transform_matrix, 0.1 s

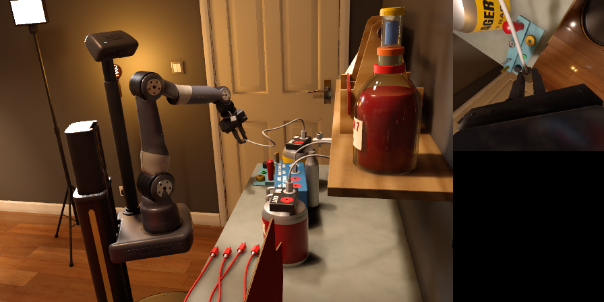R 431 218 195, 37 12 -92, -86 -33 -39, 18. Base. Camera 171 -1407 733, 11 94 -34, 99 -14 -8
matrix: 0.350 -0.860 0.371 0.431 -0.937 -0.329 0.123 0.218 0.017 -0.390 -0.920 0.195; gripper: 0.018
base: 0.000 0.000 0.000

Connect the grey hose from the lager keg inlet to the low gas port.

matrix: 0.453 -0.761 0.465 0.439 -0.881 -0.461 0.103 0.239 0.136 -0.456 -0.879 0.236; gripper: 0.000
